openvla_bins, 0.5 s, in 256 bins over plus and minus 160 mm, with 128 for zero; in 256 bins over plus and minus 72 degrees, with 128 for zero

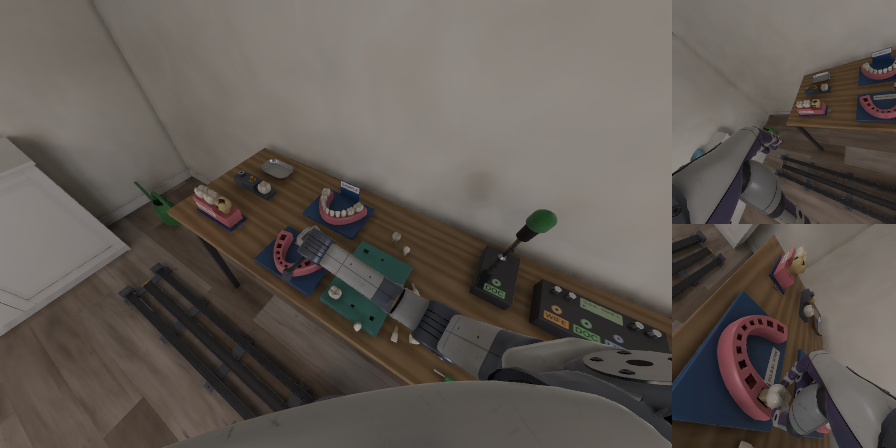R -65 90 786, 30 43 85, -64 -57 52, 16, tips 13 25 124, 15 68 125, 6 45 64, -10 43 57, -21 42 52. L -510 44 285, 0 65 76, 19 75 -64, 96, tips 15 12 123, 21 -106 124, 4 -106 125, -13 -107 122, -28 -104 102. Base. Head -11 50. Camera 744, 0 -65 -76

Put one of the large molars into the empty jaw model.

128 135 137 128 128 128 4 128 128 128 128 128 128 128 128 128 128 128 128 128 128 128 128 128 128 128 128 128 255 128 128 128 128 128 128 128 128 128 128 128 128 128 128 128 128 128 128 128 128
